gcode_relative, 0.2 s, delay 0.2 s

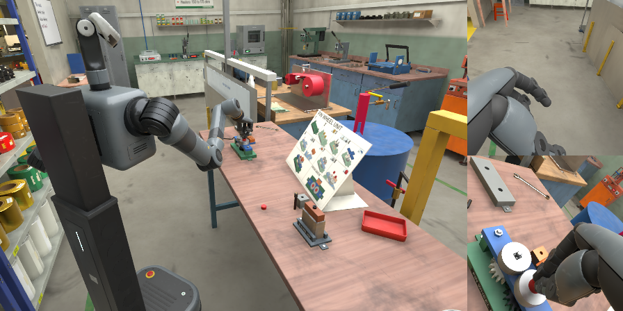R 692 -173 929, 3 0 -100, 98 -19 3, 0, tips 16 40 123, 24 49 124, 6 47 123, -13 40 62. L 408 537 937, 50 -38 -78, -51 -86 9, 36, tips 17 -10 123, 27 -82 125, 6 -44 75, -13 -40 66. Base. Camera -499 -844 1485, 76 47 -44, 52 -86 -3

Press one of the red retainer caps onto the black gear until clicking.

T1 G91 G1 X-0.1 Y-0.3 Z-1.2
T2 G91 G1 X0.0 Y0.0 Z0.0 A0.0 B0.0 C0.0 S36.3
